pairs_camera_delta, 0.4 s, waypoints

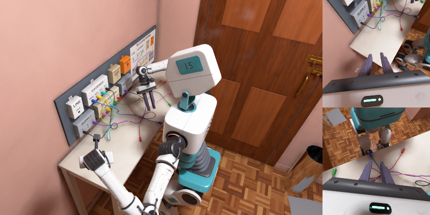R -67 3 1514, 23 93 28, -82 34 -46, 31. L -287 243 1037, -20 23 95, 97 -12 23, 31. Base. Camera 1117, 6 -75 -66

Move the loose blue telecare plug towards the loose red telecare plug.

R: position x=+11 y=+19 z=-2 rotation rx=+0.7 ry=-18.4 rz=-17.8 | L: position x=+0 y=+0 z=+0 | base forward=+0 left=+0 turn_left=+0.0
